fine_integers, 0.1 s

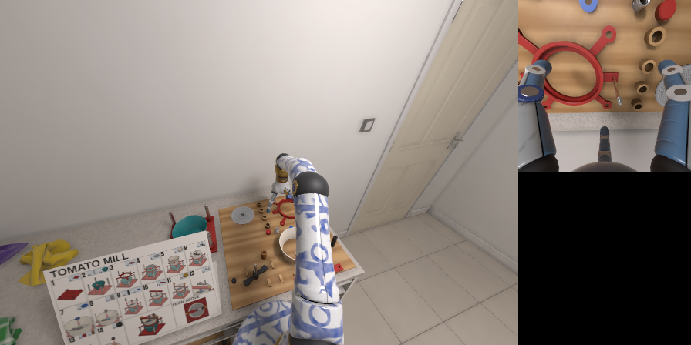R 628 -173 966, 0 3 -100, 50 86 2, 142, tips 0 -87 144, 75 44 144, -75 44 144. Base. Camera 24 125 1621, 78 -24 -57, -30 -96 0
62846,-17267,96588,-8152,-30231,-394,14210,0,-8666,14371,7544,4364,14379,-7530,4367,14369,0,0,0

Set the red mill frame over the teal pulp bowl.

63298,-22323,94160,-8307,-30286,-383,14210,0,-8660,14374,7540,4349,14388,-7576,4309,14353,1,-10,-1
